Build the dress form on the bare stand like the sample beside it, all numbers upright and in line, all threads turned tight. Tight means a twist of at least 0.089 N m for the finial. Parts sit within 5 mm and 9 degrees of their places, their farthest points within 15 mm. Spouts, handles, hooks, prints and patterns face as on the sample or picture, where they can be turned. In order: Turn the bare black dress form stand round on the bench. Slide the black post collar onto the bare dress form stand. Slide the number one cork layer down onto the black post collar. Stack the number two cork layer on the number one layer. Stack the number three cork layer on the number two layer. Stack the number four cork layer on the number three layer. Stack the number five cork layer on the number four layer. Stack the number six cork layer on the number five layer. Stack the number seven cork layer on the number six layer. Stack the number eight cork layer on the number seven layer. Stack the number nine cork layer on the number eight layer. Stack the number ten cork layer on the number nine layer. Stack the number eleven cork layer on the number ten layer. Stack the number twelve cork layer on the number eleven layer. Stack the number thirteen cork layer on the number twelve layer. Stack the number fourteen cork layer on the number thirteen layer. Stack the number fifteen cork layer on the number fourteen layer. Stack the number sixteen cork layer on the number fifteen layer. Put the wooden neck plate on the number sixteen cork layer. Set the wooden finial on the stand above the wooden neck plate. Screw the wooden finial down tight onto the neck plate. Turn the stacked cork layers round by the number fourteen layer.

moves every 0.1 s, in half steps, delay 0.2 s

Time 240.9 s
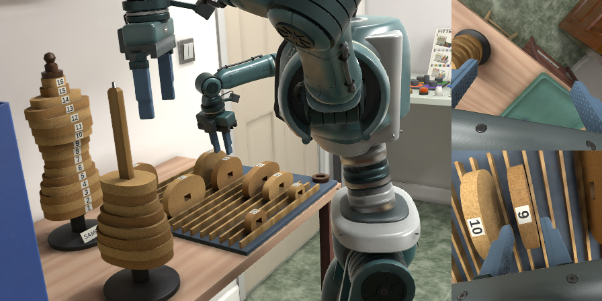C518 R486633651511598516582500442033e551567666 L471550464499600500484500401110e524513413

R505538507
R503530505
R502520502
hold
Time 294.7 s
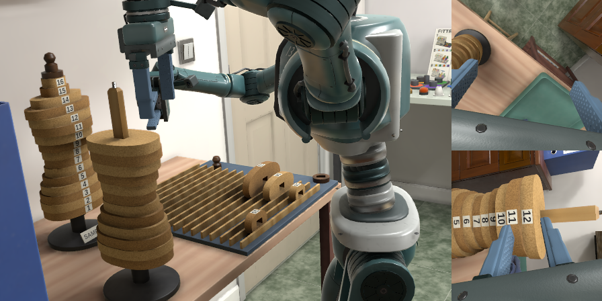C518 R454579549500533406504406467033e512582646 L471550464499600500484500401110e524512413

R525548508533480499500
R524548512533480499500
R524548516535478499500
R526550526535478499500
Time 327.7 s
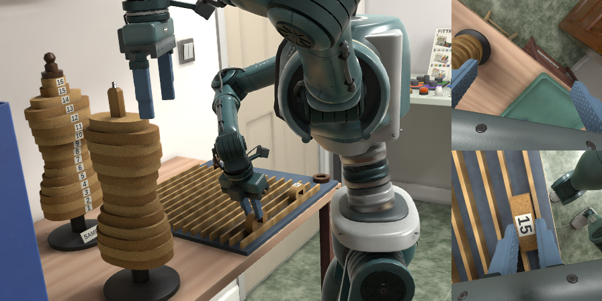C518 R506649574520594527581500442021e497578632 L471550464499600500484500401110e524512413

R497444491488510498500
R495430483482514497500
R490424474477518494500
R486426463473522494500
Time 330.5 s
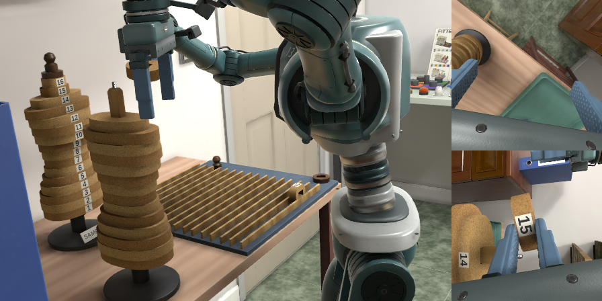C518 R451540527490514401504401485021e496568636 L471550464499600500484500401110e524512413

R454508497479514495500
R476512498486510498500
R490512500492506499500
R498508502496504499500
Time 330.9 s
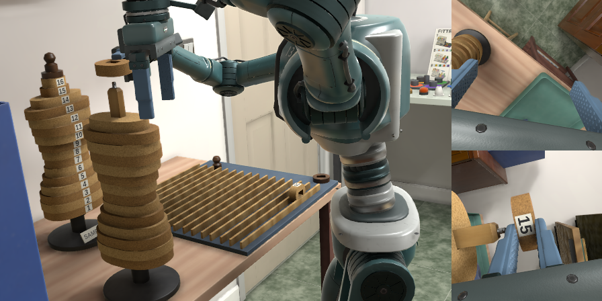C518 R443541526482502402500400498021e496575632 L471550464499600500484500401110e524512413

hold
hold
hold
R502502500
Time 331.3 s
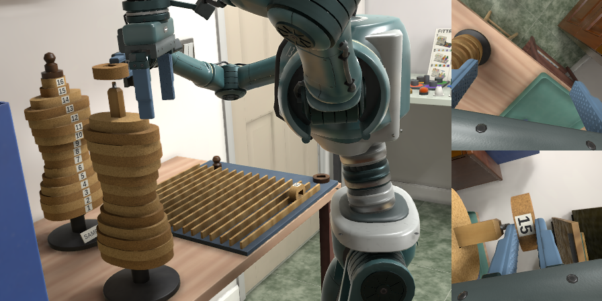C518 R442542526480500402500400500021e497576633 L471550464499600500484500401110e524512413

R502506502500498500500
R502510502
R502510502
R502510500
R502510500
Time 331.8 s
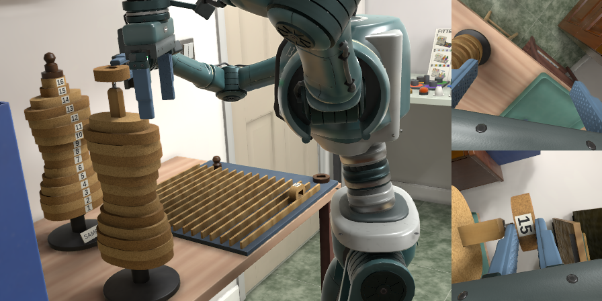C518 R443544527481500402500400500021e497577633 L471550464499600500484500401110e524512413

R500512500
R500512500
R500512500
R500510500
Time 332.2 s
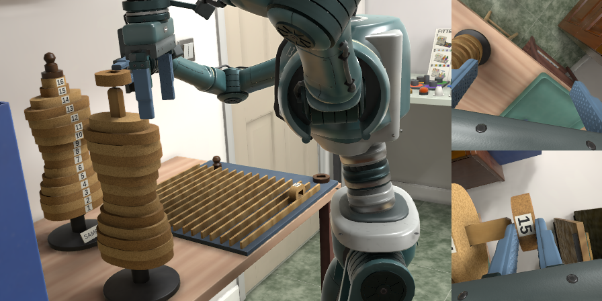C518 R443546527481500402500400500021e498579633 L471550464499600500484500401110e524512413

R500512500
R500510500
R502512500
R500510500
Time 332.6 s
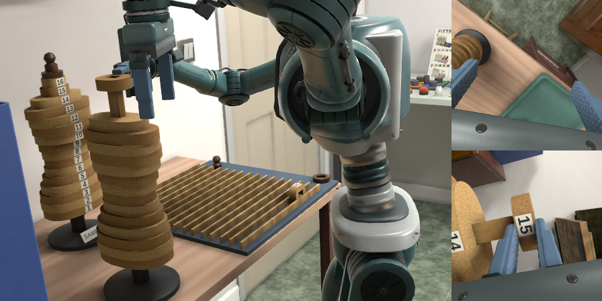C518 R443549527481500402500400500021e498580633 L471550464499600500484500401110e524512413

R500508500
R500506500
hold
hold
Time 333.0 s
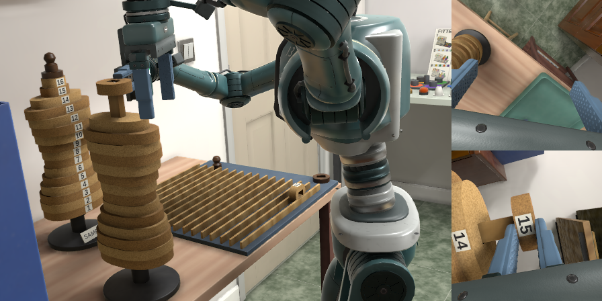C518 R443550527481500402500400500021e499582633 L471550464499600500484500401110e524512413

hold
R500506500
R500512500
R500524500
R502530500
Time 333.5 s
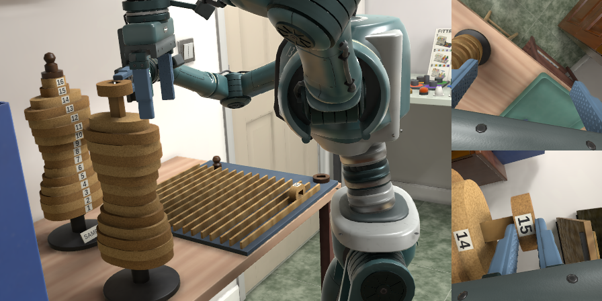C518 R443552527481500402500400500021e499582633 L471550464499600500484500401110e524512413

R502528500
R502518500
hold
hold
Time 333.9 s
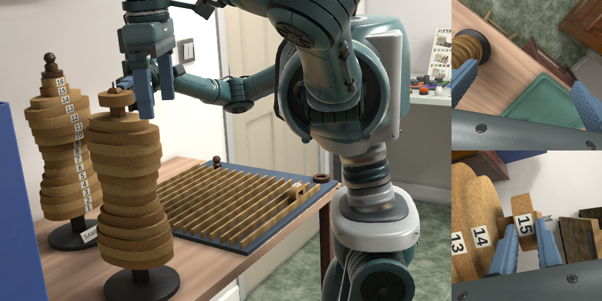C518 R443557527481500402500400500021e501586632 L471550464499600500484500401110e524512413

hold
R502502500502498500512
hold
R502500500500500500500
hold
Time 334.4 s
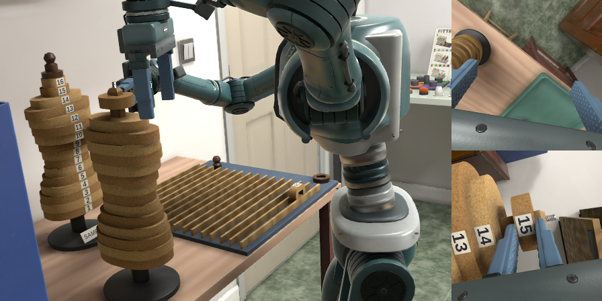C518 R443557527481500402500400500030e501586632 L471550464499600500484500401110e524512413

hold
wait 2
R499500504
R502500511
R504500523
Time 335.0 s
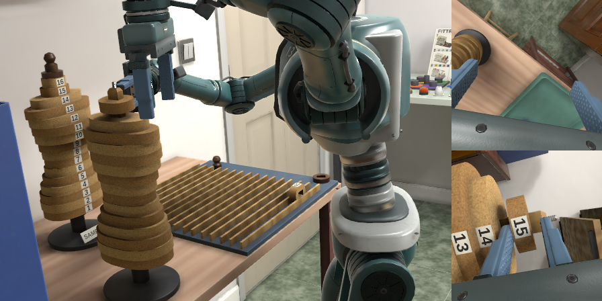C518 R443557527481500402500400500033e501586632 L471550464499600500484500401110e524512413

R507498532e517496523
R510494542502498500500
R515492545506498501500
R522498540512496500500
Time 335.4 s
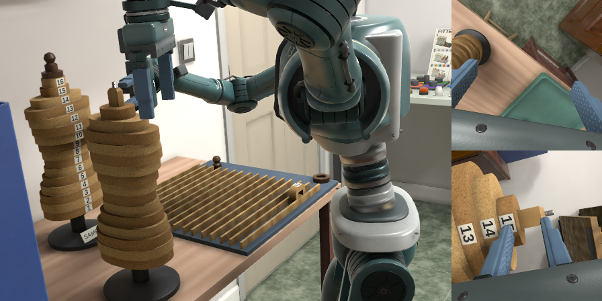C518 R444557533481500402500400499033e504585637 L471550464499600500484500401110e524512413

R532506529516494501500
R543522513524492500500
R551540500530490501500
R556560493534490501500
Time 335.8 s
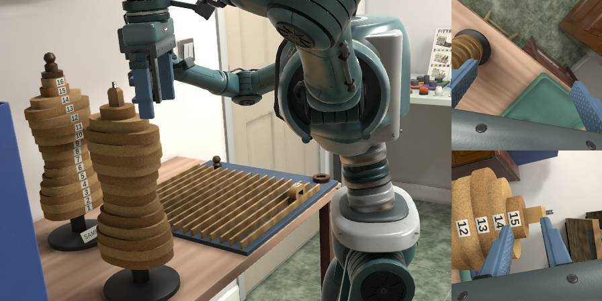C518 R450558539485512402501401488033e508581643 L471550464499600500484500401110e524512413

R558578493536488504500
R557590501536488504500
R551594508536486504500e512486514
R543596513536484502500
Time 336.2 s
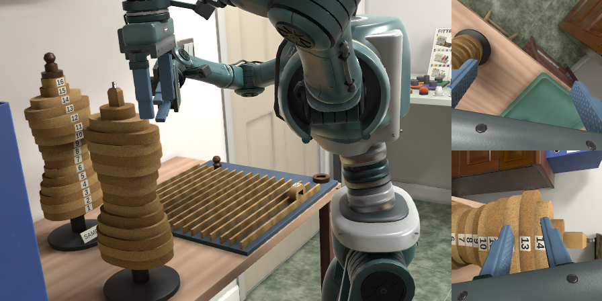C518 R462573539491536407506407464033e510578647 L471550464499600500484500401110e524512413

R536594516536484502500
R528594515534482503500
R522588512530482503500
R517574507526484500500
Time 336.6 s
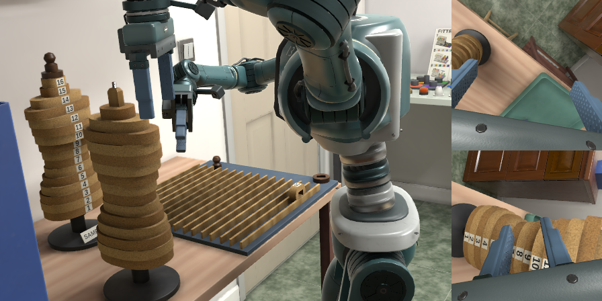C518 R470596542501560420515421441033e511576648 L471550464499600500484500401110e524512413

R513558506522486499500
R510538504514490500500
R506524503508494499500
R502512500
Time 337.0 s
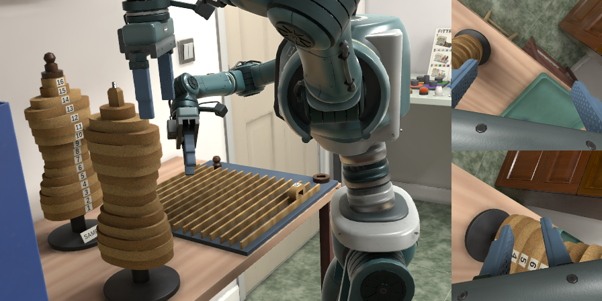C518 R473606543507570429520429432033e509578645 L471550464499600500484500401110e524512413

R500504500502500500500
hold
hold
B499500500
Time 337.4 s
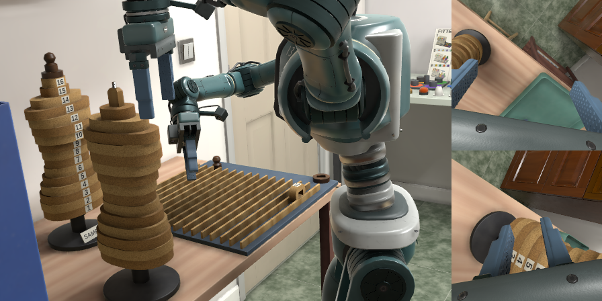C518 R473608543508571430520430431033e508578645 L471550464499600500484500401110e524512413

B491500502
B476499505
B460499509
B450499510
B449499511
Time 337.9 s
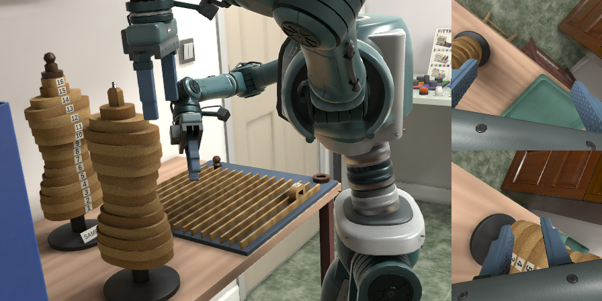C518 R478608541509571430521430432033e515578643 L476551462500600500485500401110e534512411

B457499509
B472499506
hold
R494502501
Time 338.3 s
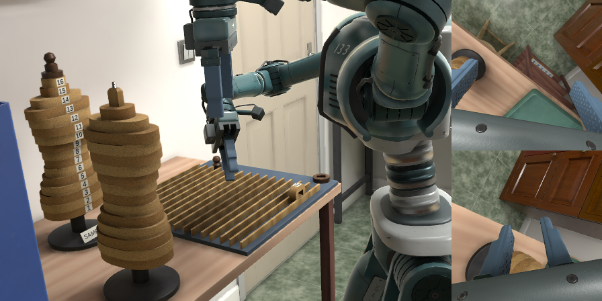C518 R498607536510571430523430432033e530578640 L499550457499600500488500401110e555512408

hold
hold
hold
hold
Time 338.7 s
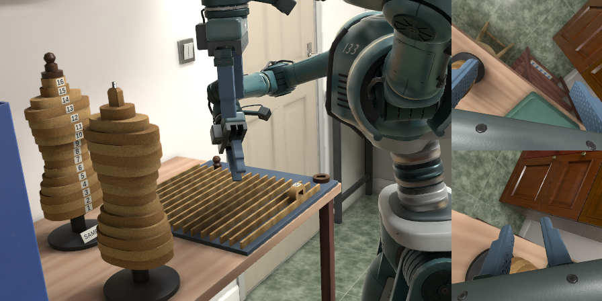C518 R498608536510571430523430432033e530578640 L499550457500600500488500401110e555512409

hold
hold
hold
R505502507502498500500
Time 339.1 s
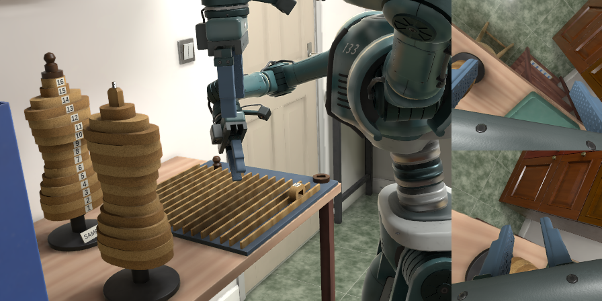C518 R498607536510571430523430432033e530578640 L500550457499600500488500401110e555512409

R510506516506496501500
R519514533510492500500
R527520547516486501500
R538528567522482501500
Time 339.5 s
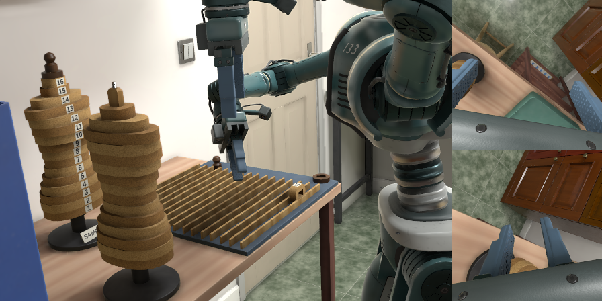C518 R500609540512574433525433430033e532577641 L500550457499600500488500401110e555512408

R546534580526478502500
R548540591528476502500
R548540593530474501500
R545542596530474501500
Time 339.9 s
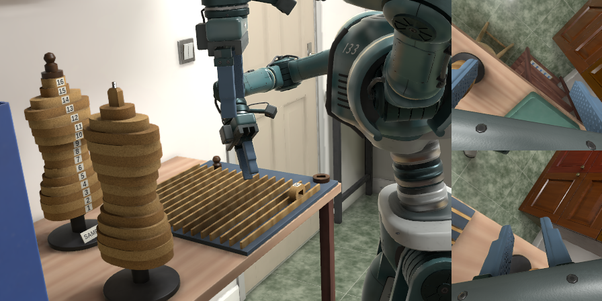C518 R509616556519584449537446424033e538574648 L500550457499600500488500401110e555512408

R543540598530474501500
R543538600530474501500e538480526
R543534600530472501500e538476526
R543528600530472501500
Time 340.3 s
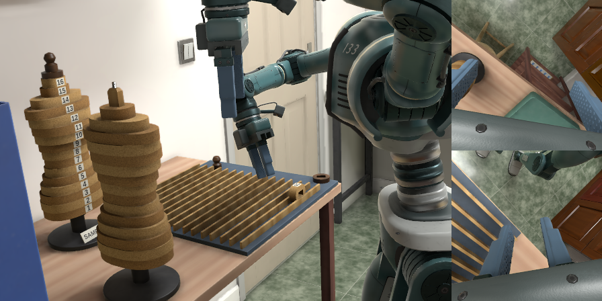C518 R517624576525593473552464423033e546571654 L500550457499600500488500401110e555512408

R541520600530474503500
R541516600530474503500
R539516597530474503500
R535520587528474502500
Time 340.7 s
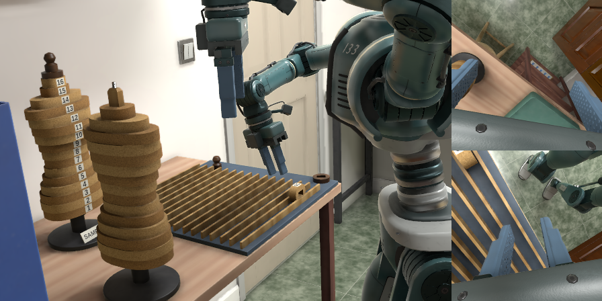C518 R525629594525597495565479427033e556567659 L500550457499600500488500401110e555512408

R531528572528476502500
R524532554524480502500
R516532539518484501500
R509528522512488500500
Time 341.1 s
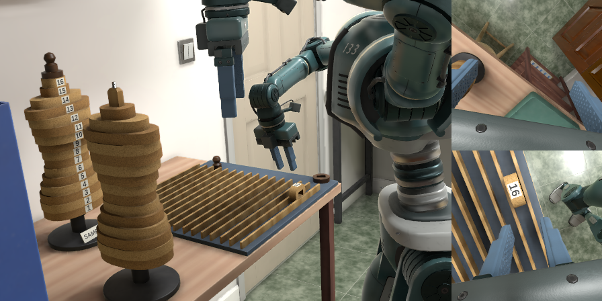C518 R532635613521595521578496438033e563566661 L500550457499600500488500401110e555512409

R504520511508494499500
R502510502504498501500
hold
hold
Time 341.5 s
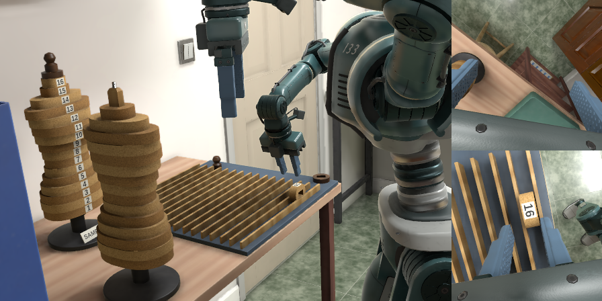C518 R533639616520594528582499442033e563568661 L500550457499600500488500401110e555512409

R500500500
hold
R502506500
R504514501
R510524502
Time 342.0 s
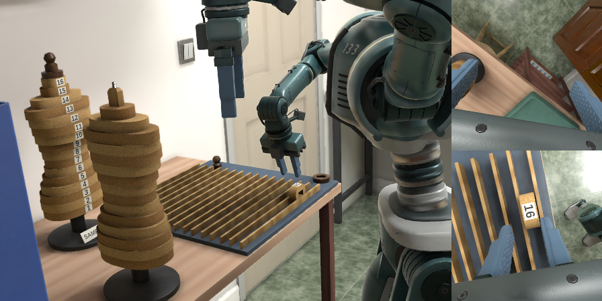C518 R533640616520594528582500442033e563568661 L500550457499600500488500401110e555512409

R512534504
R511538506
R509538507
R507530507
